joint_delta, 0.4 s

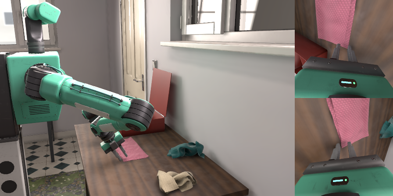R joints 74 35 -122 132 22 -81 26, 409 -133 25, 50 0 -87, 87 -2 50, 25. L joints 44 38 -92 132 14 -94 4, 394 114 25, 49 1 -87, -87 -4 -49, 25. Torso joints 686. Base. Camera 130 -1332 618, 32 92 -23, 94 -33 -2

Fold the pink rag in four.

R549568561526673539498505 L504475595509656440585505 B500500500
